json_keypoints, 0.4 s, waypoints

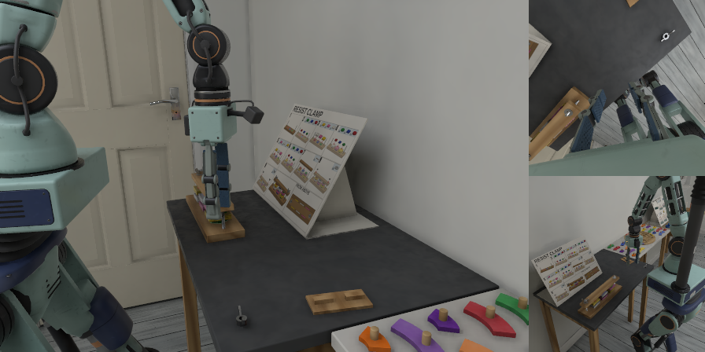R 335 17 140, -1 1 -100, -29 -96 -1, 54. Base. Camera 355 -714 386, 9 96 -26, 99 -10 -3
{"arm": {"points": [335.5, 15.7, 260.2, 345.5, 52.2, 140.5, 324.2, -18.4, 140.0]}, "base": [0.0, 0.0, 0.000]}

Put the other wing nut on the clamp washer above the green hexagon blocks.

{"arm": {"points": [357.3, -125.4, 249.8, 357.9, -88.8, 129.7, 356.9, -162.5, 129.8]}, "base": [0.0, 0.1, 0.000]}
